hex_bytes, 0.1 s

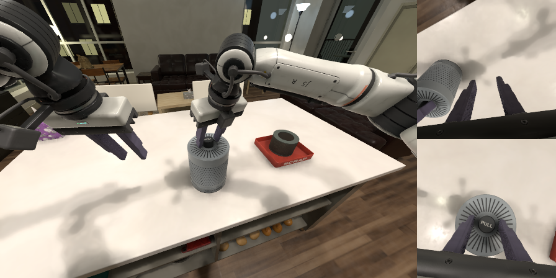R -1 280 352, -18 93 32, 87 0 49, 54. L -198 254 262, 4 95 31, -100 4 0, 44. Base. Head -5 38. Camera 475, 0 62 79, 100 0 0

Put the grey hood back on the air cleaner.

8008008008008008008CB800800800800800800A89800800800800800
